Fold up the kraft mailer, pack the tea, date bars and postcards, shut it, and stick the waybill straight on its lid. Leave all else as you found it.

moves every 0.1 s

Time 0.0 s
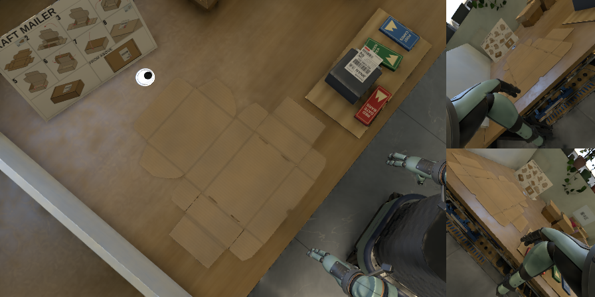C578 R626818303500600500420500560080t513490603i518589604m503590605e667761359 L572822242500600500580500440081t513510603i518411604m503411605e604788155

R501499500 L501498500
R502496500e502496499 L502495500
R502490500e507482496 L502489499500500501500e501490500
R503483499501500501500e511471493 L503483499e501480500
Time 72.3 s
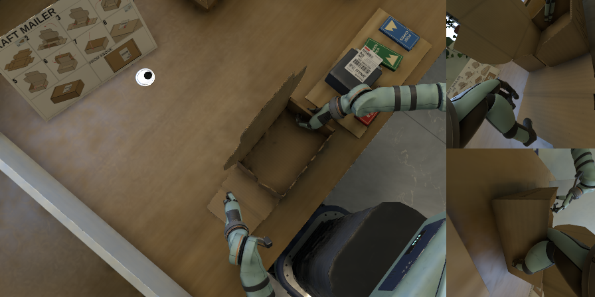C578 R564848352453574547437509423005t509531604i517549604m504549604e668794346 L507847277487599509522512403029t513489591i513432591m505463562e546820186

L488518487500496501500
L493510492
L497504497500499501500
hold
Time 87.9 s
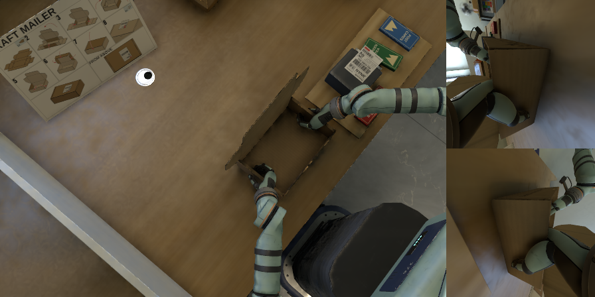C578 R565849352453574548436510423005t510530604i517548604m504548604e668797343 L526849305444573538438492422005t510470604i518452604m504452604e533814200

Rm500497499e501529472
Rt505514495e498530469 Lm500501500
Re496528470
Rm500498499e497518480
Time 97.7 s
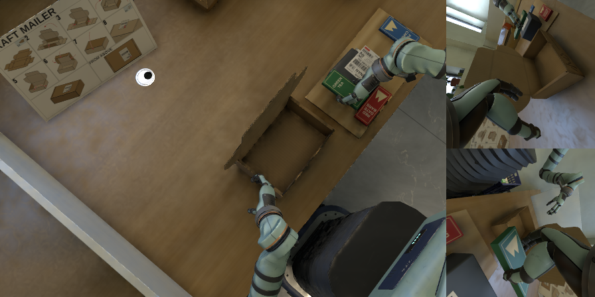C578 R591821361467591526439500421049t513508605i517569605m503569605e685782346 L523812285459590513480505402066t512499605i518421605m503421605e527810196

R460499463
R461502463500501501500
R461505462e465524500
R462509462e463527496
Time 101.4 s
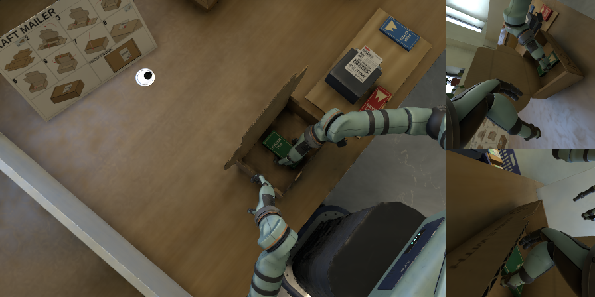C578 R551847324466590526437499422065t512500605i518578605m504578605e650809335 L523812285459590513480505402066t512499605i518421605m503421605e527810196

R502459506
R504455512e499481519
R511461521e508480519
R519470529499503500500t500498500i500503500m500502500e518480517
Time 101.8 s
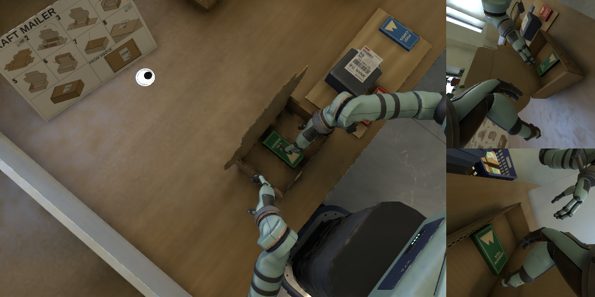C578 R554830331466590526437499423065t512500605i518578605m504578605e652801343 L523812285459590513480505402066t512499605i518421605m503421605e527810196

R528483535497509500500e529485510
R534494537495515500500t500497500i500503500m500503500
R536499537494520501500t500497500i500503500m500504500
R537499536493522501500
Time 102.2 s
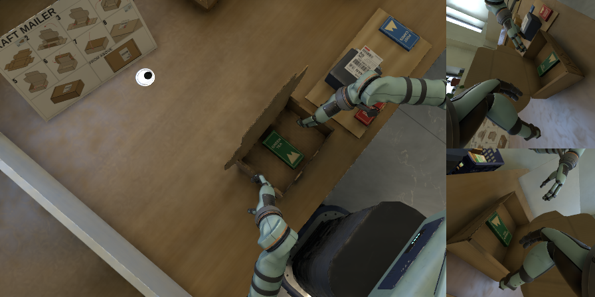C578 R567828346471592527422494438072t512497605i518582605m504581605e668795345 L523812285459590513480505402066t512499605i518421605m503421605e527810196

R536499532492524500500e536494490
R535499526492526500500
R536499520492527501500
R537500515492527501500
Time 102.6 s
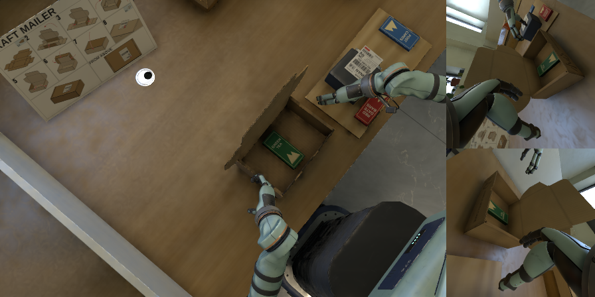C578 R583828358480595523405487473074t512496605i518583605m504583605e684792339 L523812285459590513480505402066t512499605i518421605m503421605e527810196

R537500509492526500500e529501478
R536500505492526500500e526504475
R535500501492527500500e524506472
R534500497493527500500e522508470
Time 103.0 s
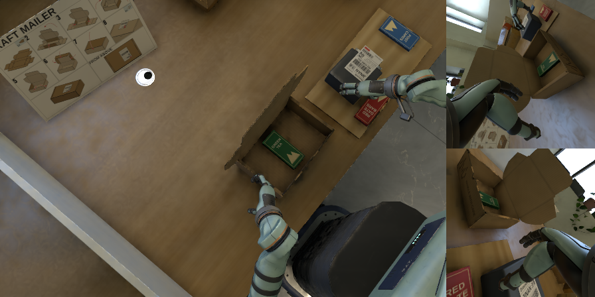C578 R602828361489598516403485521074t512496605i518583605m504583605e697793329 L523812285459590513480505402066t512499605i518421605m503421605e527810196

R533501493493526500500e519510468
R531501490492526501500e515511466
R526500489493523501500e511510469
R521500488494519500500
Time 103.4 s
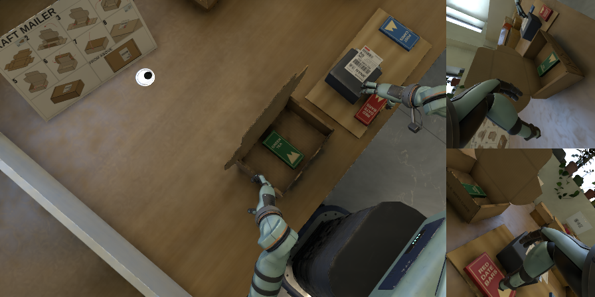C578 R615829357492599508418488556074t512496605i518583605m504583605e704797314 L523812285459590513480505402066t512499605i518421605m503421605e527810196

R513500491496513499500
R506499495498506499500
hold
hold
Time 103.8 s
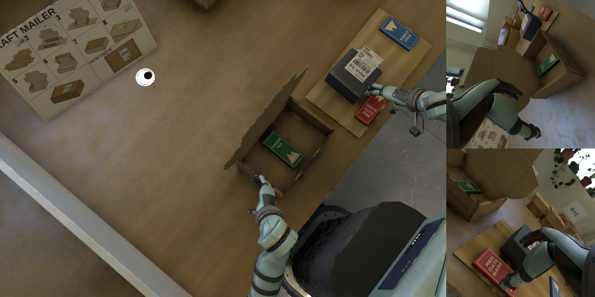C578 R617829356493600506423491563074t512496605i518583605m504583605e706798310 L523812285459590513480505402066t512499605i518421605m503421605e527810196

hold
R505509498501500501500
R508519497
R506526497501500501500
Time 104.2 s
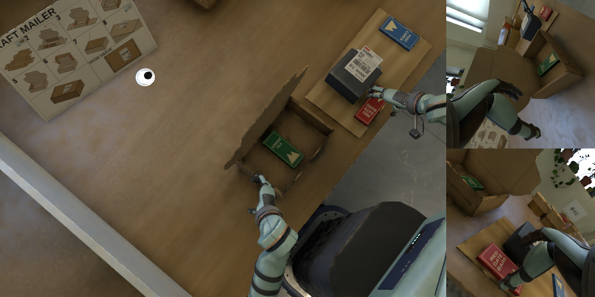C578 R619835355492599507423489563074t512496605i518583605m504583605e707799306 L523812285459590513480505402066t512499605i518421605m503421605e527810196

R502529499
R499526501
R498521501
R498518501
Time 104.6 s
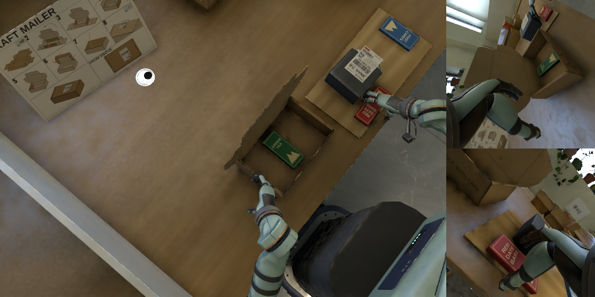C578 R619846356492599507423489563074t512496605i518583605m504583605e704803302 L523812285459590513480505402066t512499605i518421605m503421605e527810196

R499514500
R500508499
hold
Rm499501500
Rt500502500i500498500m499497500
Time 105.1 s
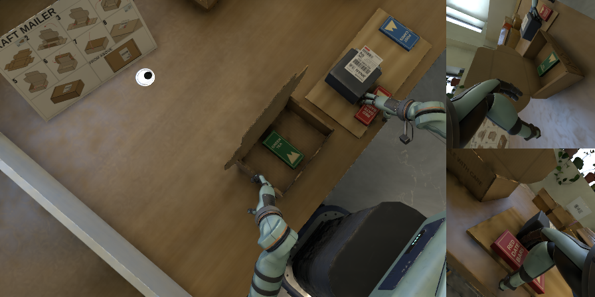C578 R619850356492599507423489563074t512496605i518583605m504582605e703805301 L523812285459590513480505402066t512499605i518421605m503421605e527810196

Rt500508500i500492500m500492500
Rt500511500i500488500m500488500
Rt500511500i500489500m500495501
Rt500511500i500489500m500504500
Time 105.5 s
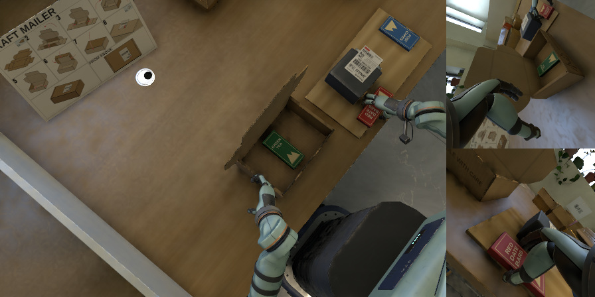C578 R619850356492599507423489563052t512507605i518570606m503573606e703805301 L523812285459590513480505402066t512499605i518421605m503421605e527810196

Rt500501500i500499500m500499500
Rt501511499i500493499m500492499
Rt502523496i500485498m500486498
R500496499t503531492i499480496m500487497
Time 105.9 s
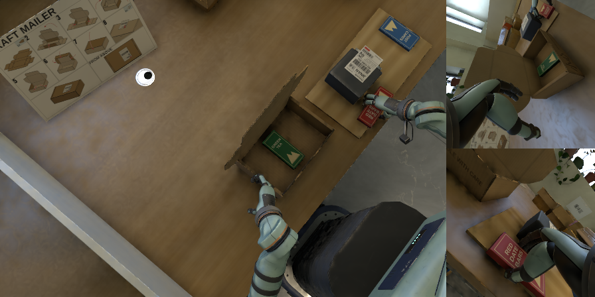C578 R619850356492599507423489563045t513511605i518568605m503569605e703805301 L523812285459590513480505402066t512499605i518421605m503421605e527810196

R500486499m500490498
R499474498t502532491i499477495m500487498
R495465492
R489461486
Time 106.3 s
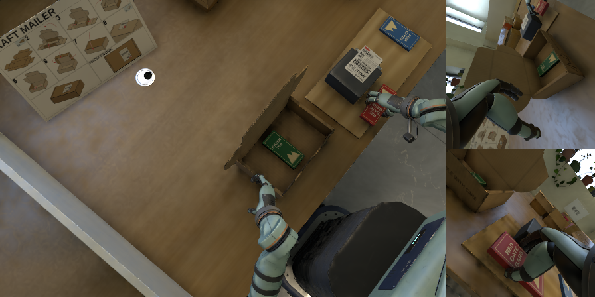C578 R617838354492599507423489563044t513511605i517568605m503569605e704802303 L523812285459590513480505402066t512499605i518421605m503421605e527810196

R480462480500499500500m501487497e489507509
R472466476t502530492i500479496m501488498e479514513
R465474475t501529493i500480496m501489498e468520517
R459482478t501527494i500481497
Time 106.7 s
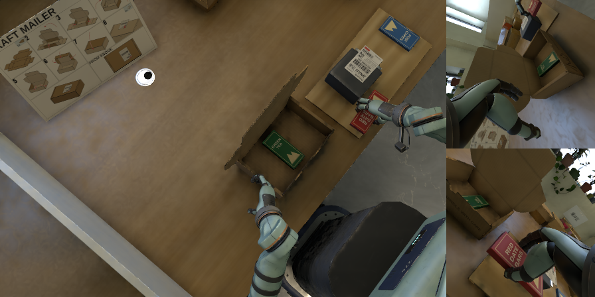C578 R604826344492599507423489562044t513511605i517567605m503569606e695808308 L523812285459590513480505402066t512499605i518421605m503421605e527810196

R454489486t501526494i500482497m500490498
R451493494t501525495i500483497
R450495496t501524495i500484497m500491498
R450497495
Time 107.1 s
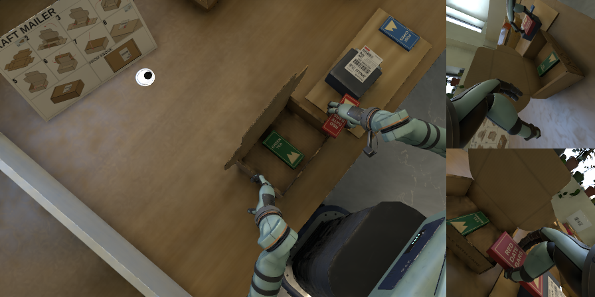C578 R582824341492599507423489562045t513511605i518567605m503568606e671817316 L523812285459590513480505402066t512499605i518421605m503421605e527810196

R451498491t501523495
R453500486t501526494i499483497m500490498
R455504482t501528493i499482496
R456507479t501530492i499481496m500489497
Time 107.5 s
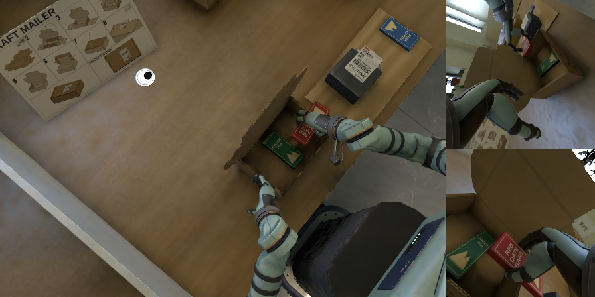C578 R560826335492599507423489562044t512511605i518567605m503568605e649820316 L523812285459590513480505402066t512499605i518421605m503421605e527810196

R459512478t502531492i500480496
R464515478
R474515482t502530493
R484513487
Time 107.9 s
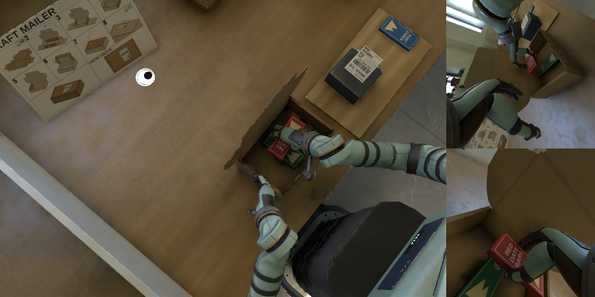C578 R547832327493599508423489562044t512510605i518567605m503568605e636820312 L523812285459590513480505402066t512499605i518421605m503421605e527810196

R492508492t502528493i499482496
R498503496
R500501499t502527494i499483497m501490498
hold
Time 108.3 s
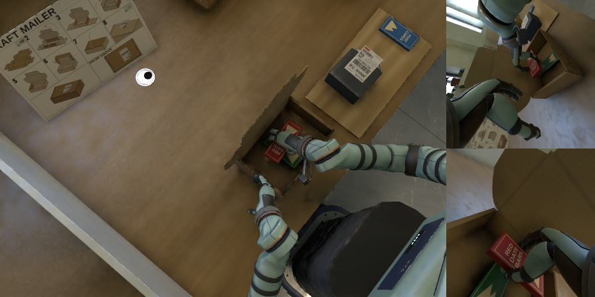C578 R544834325492599507422489562044t512510605i518566605m503568605e635820311 L523812285459590513480505402066t512499605i518421605m503421605e527810196

hold
Ri499484497m500491498
hold
hold
R502498500t503527494
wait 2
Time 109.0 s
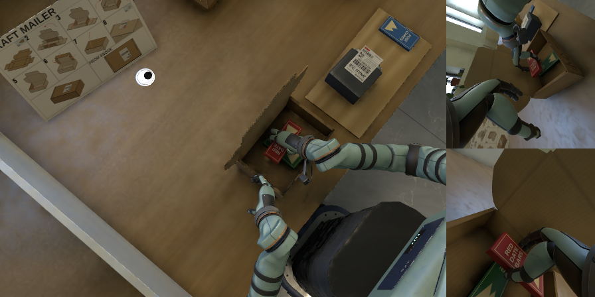C578 R544834325492599507422489562044t513510605i517567605m504568605e636821311 L523812285459590513480505402066t512499605i518421605m503421605e527810196

R501498500t502528494i500483497m500490498
hold
hold
R502505502499500498500t501515498i499491499m500495499
R504512504497500497500t500501500i499500500m500499500
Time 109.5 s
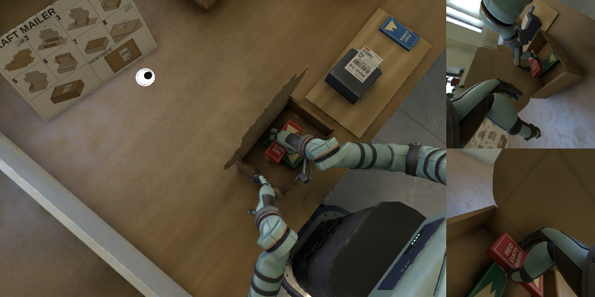C578 R545837326494600506422491562045t513510605i518567605m503568605e636820311 L523812285459590513480505402066t512499605i518421605m503421605e527810196

R505515504497500496500t500499500i500501500m500501500e503498506
R504515504497500496500t500499500i500502500m500502500
R503515503497500497500t500499500m500502500
R503514502498500498500m500501500
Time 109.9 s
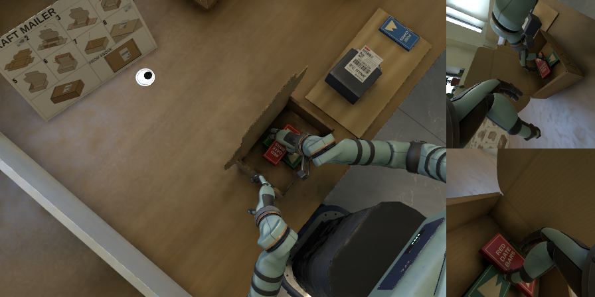C578 R546844327499600501422498563049t513507605i518569605m503570605e637820313 L523812285459590513480505402066t512499605i518421605m503421605e527810196

R502512501t500504500i500497500m500498500
R501510500t500507500i500496500m500497500
R501505499t500503500i500499500m500501500
R501501499t500494500i500507500m500507500
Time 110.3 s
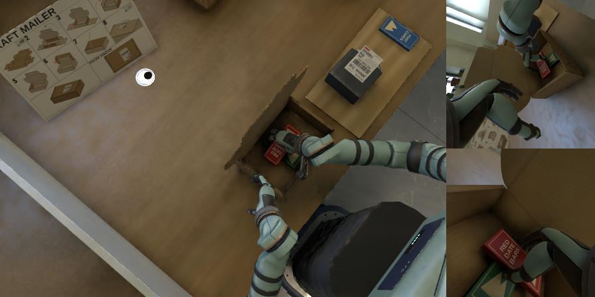C578 R547848327499600501422499563048t512509605i518569605m503570605e638820313 L523812285459590513480505402066t512499605i518421605m503421605e527810196

Rt500489500i500512500m500511500
Rt500489500i500511500
hold
Rm500502500
hold
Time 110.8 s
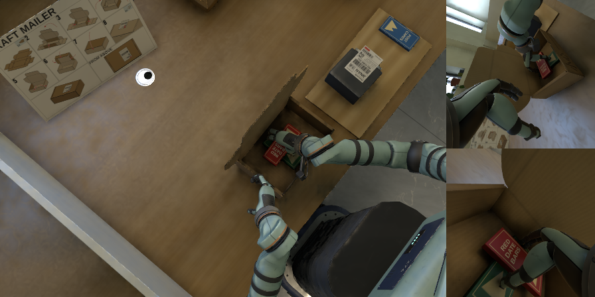C578 R547848327499600501422499563070t512498605i518581606m503580605e638820313 L523812285459590513480505402066t512499605i518421605m503421605e527810196

R501496500
R501484500
R502470500
R509461503
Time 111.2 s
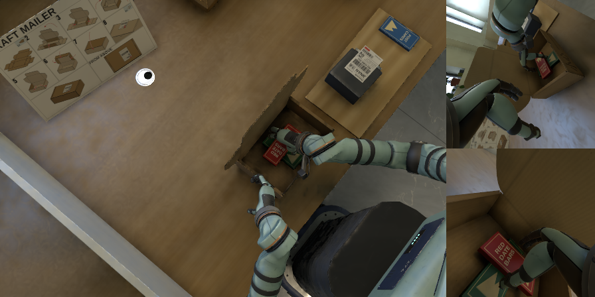C578 R547841328499600501422499563071t512497605i518581606m503581606e637820313 L523812285459590513480505402066t512499605i518421605m503421605e527810196

R518457509e498499502
R527463518500496499500e509498511
R534472528500491499500t500498500i500502500m500502500
R537481535500484500500
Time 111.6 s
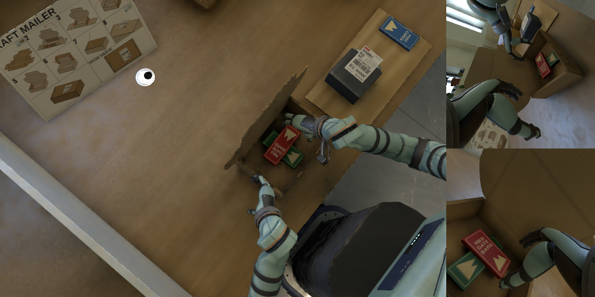C578 R558826335499600501418499557072t512497605i518582605m503581606e641819317 L523812285459590513480505402066t512499605i518421605m503421605e527810196

R538488537500477500500
R538492538500474499500
R538493538500473499500e539478527
R538495538499473500500e534479521
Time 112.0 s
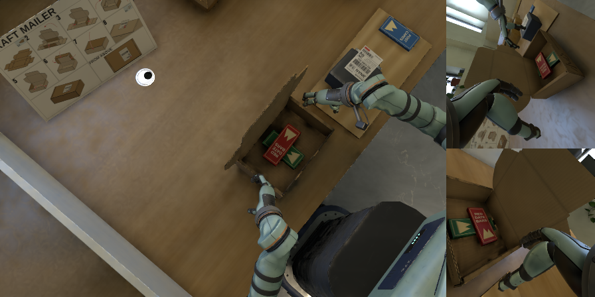C578 R572823350500600501404499527075t512495605i518583605m503583606e660811330 L523812285459590513480505402066t512499605i518421605m503421605e527810196

R539496537499473500500e529479518
R539497535500473500500e523480516
R539497535500473500500e516479516
R540498535500473500500e510479517
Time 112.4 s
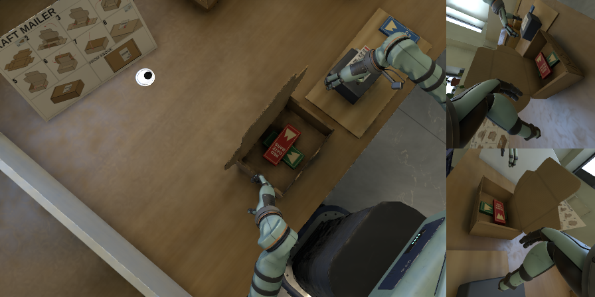C578 R591822369499600500402499480075t512495605i518583605m503583606e670802338 L523812285459590513480505402066t512499605i518421605m503421605e527810196

R540498535500474500500e506478518
R539500535501475499500e501477519
R539501535501476499500e496476520
R539503534500477499500e491476520
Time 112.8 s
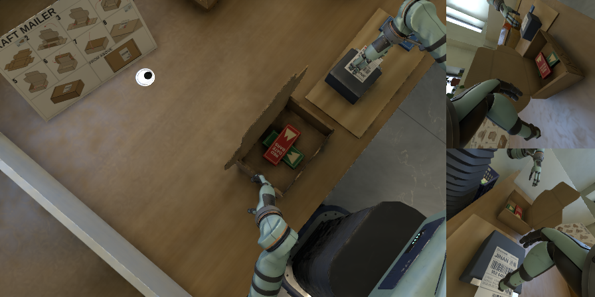C578 R609822385498600500417498444075t512495605i518583605m503583606e672792346 L523812285459590513480505402066t512499605i518421605m503421605e527810196

R537504532501478499500
R529504525501483498500
R520503517501488498500
R512501510501493498500
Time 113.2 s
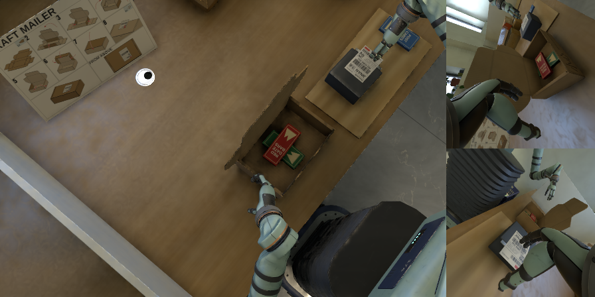C578 R621824396498600499433498426075t512495605i518583605m503583606e667784352 L523812285459590513480505402066t512499605i518421605m503421605e527810196

R506499503501497498500
R502499500
R501499499
hold
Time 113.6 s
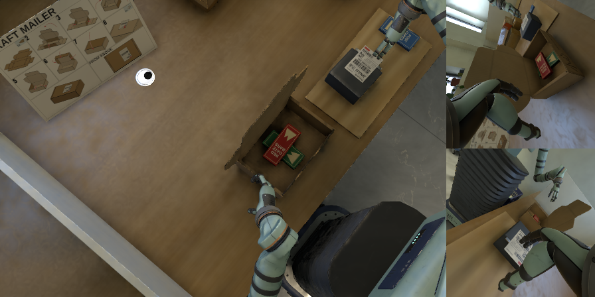C578 R623825399499600500437499423075t512495605i518583605m503583606e666783353 L523812285459590513480505402066t512499605i518421605m503421605e527810196

hold
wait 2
R499498498
R499498497
hold
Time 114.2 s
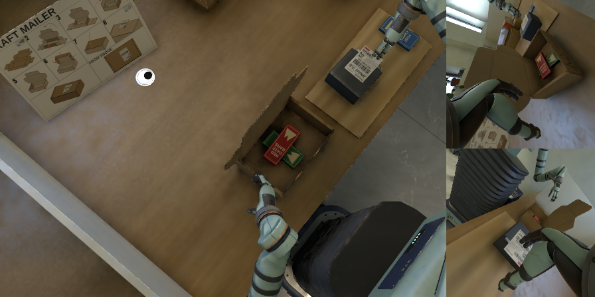C578 R623825398499600500437499423075t512495605i518583605m503583606e666783353 L523812285459590513480505402066t512499605i518421605m503421605e527810196

hold
hold
B500496500
B500484500
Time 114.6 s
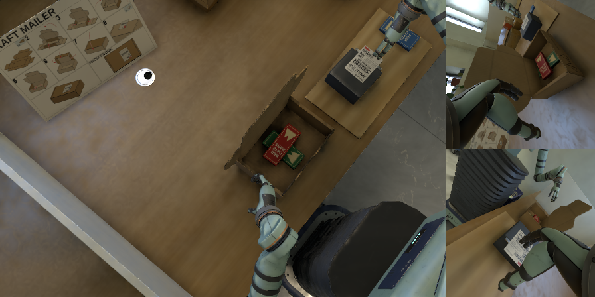C578 R623824399500600500437500423075t512495605i518583605m503583606e666783354 L524812286459590513480505402066t512499605i518421605m503421605e527810196

B499469500
B498457500
B498450499
R503500502 B498451499
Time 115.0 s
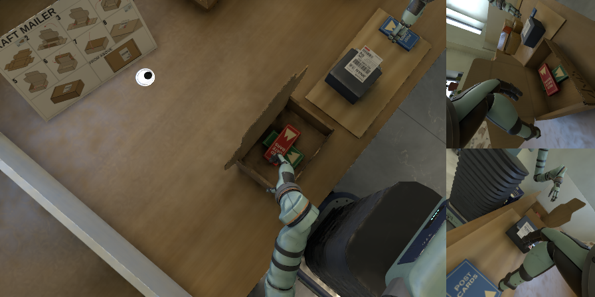C578 R638825414499600499436499423075t512495605i518583605m503583606e678783367 L538812302459590513480504402066t512499605i518421605m503421605e539810210

B498459500
B499472500
B500488500
hold
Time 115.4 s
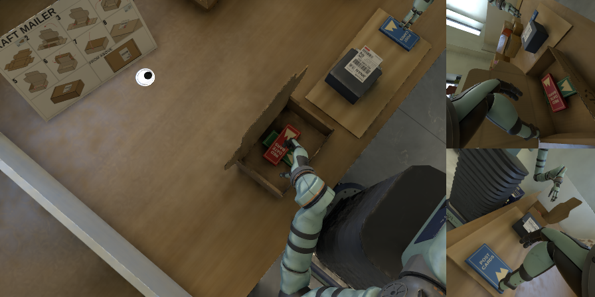C578 R644825422499600499437499423075t512495605i518583605m503583606e687783376 L544812309459590513480504402066t512499605i518421605m503421605e547810218

hold
hold
hold
hold
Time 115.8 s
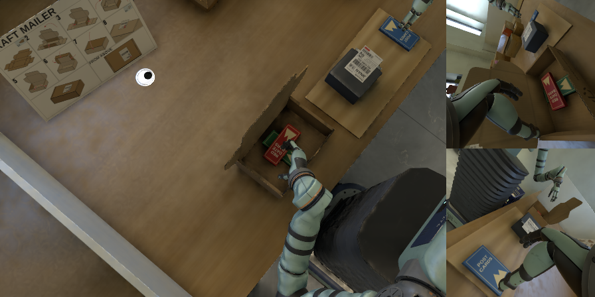C578 R644825421499600500436499423075t512495605i518583605m503583606e686783376 L544812308459590513480505402066t512499605i518421605m503421605e547810219

hold
hold
hold
R500511498 L492499489
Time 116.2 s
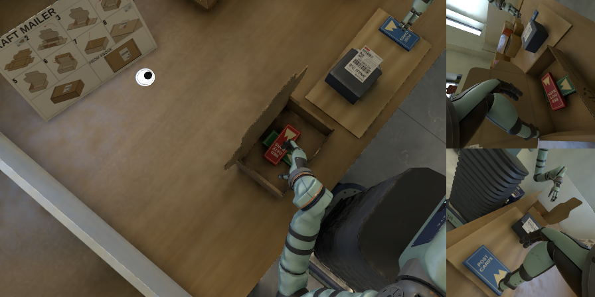C578 R643825421499600500437499423075t512495605i518583605m503583606e686783376 L543812308459590513480505402066t512499605i518421605m503421605e547810219

R501526499 L483499481
R501533499 L476498474500499499500
R501535498501500499500 L472498468
R500531498 L470499466500500499500e498491464
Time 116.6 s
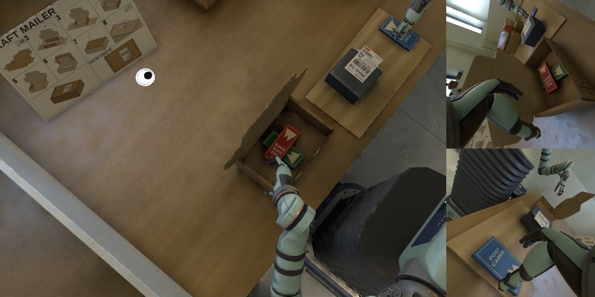C578 R644839421500600499436499423075t512495605i518583605m503583606e681788374 L534812297460591513481505402066t512499605i518421605m503421605e545807205

R500526498 L471499468500500499500e501492467
R500522499 L477499473500499499500
R500517499t500502500i500498500m500498500 L483499480
R500509499t500508500i500492500m500492500 L491499489
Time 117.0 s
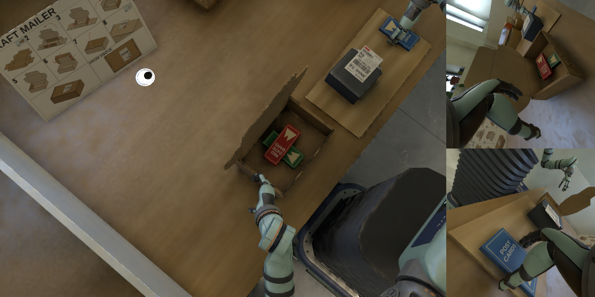C578 R644850421500600500436500423074t512496605i518583606m503582606e675790374 L524812286461591513481506402066t512499605i518421605m503421605e545803193

Rt500511500i500489500m500489500
Rt500510500i500489500m500488500 L500499499
Ri500496500m500497500
Rt500505500i500498500m500499500
Rt501515499i500492500m500496499
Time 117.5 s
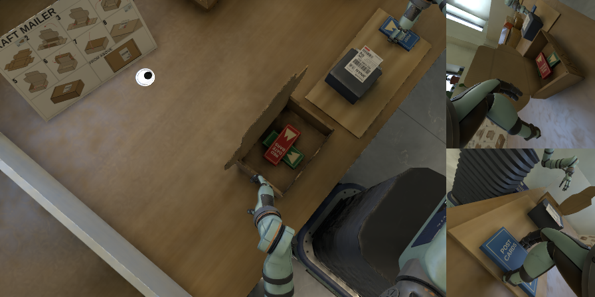C578 R644851421500600500436500423054t513506605i518573606m503573605e675790374 L523812285461591512481505402066t512499605i518421605m503421605e545803192

Rt501524497i500485499m500493499
R501496499m500492499
R501485499t501525496i499482498m500489498
R500472498
R498463496500504500500
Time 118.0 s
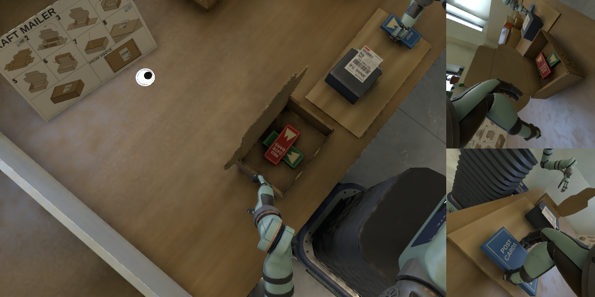C578 R644847421500600500436500423052t512507605i517572606m503572605e679790373 L523812285461591512481505402066t512499605i518421605m503421605e545803192

R495456494500508500500t502525496i500483498
R491452490500514500500
R486453485499519501500
R478466477499522501500e522506489
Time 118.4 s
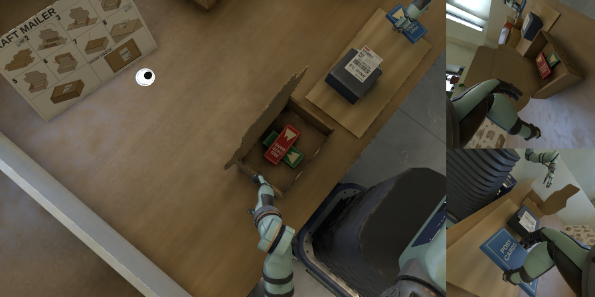C578 R641828418501600501425502434052t513507605i518572605m503572605e692788372 L523812285461591512481505402066t512499605i518421605m503421605e545803192

R471482470499523501500e514516484
R465492466499521501500e507519484
R462496464499518501500e500518486
R462498462499515501500e495518488
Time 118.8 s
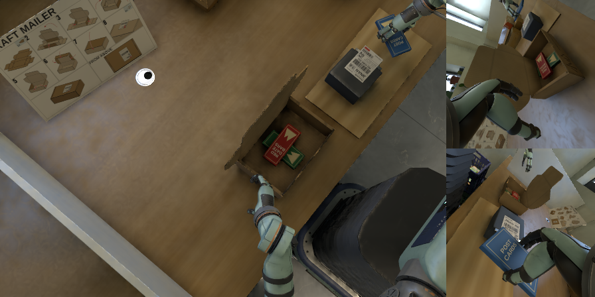C578 R625821403501600501406501465052t513507605i518572605m503572605e696795365 L523812285461591512481505402066t512499605i518421605m503421605e545803192

R462498462499513501500e491517490
R461499462500512501500e487516492
R461498463500511501500e483514493
R462498463500511501500e480513493
